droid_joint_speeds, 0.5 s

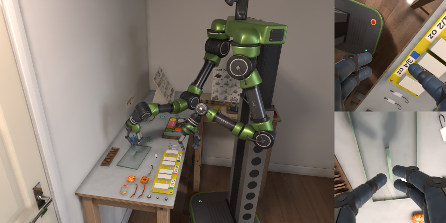R joints -34 31 70 -33 -79 -123, 618 62 92, 0 0 -100, -92 40 0, 8, tips 0 -13 146, 12 12 147, -12 12 146. L joints -33 -30 139 -29 -81 -135, 302 137 98, 0 0 -100, 97 25 0, 52, tips 0 35 145, 12 -34 147, -12 -34 147. Torso joints 697. Base. Camera 515 1347 893, -7 -90 -42, -100 8 -1

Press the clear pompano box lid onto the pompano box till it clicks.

[0.01, -0.02, 0.04, 0.01, -0.01, -0.01, 0.94, 0.000, 0.000, 0.000, 0.000, 0.000, 0.000, 0.000, 0.000, 0.000, -0.04, 0.01, 0.00, -0.02, -0.02, 0.03, 0.58, 0.000, 0.000, 0.000, 0.000, 0.000, 0.000, 0.000, 0.000, 0.000, 0.000, -0.006, -0.010, -0.013]
